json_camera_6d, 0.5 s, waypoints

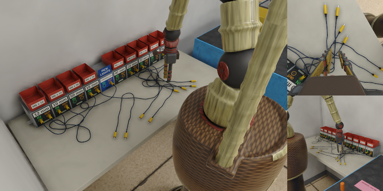R 141 -106 1307, 1 74 68, 9 67 -73, 26. Base. Camera 883, -2 -74 -68
{"arm": {"position": [0.141, -0.106, 1.307], "rotation": [0.996, -0.067, 0.056, 0.087, 0.675, -0.733], "gripper": 0.026}, "base": [0.000, 0.000, 0.000]}

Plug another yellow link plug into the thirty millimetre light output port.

{"arm": {"position": [0.175, -0.079, 1.282], "rotation": [0.869, 0.323, -0.376, -0.495, 0.593, -0.635], "gripper": 0.026}, "base": [0.000, 0.000, 0.000]}
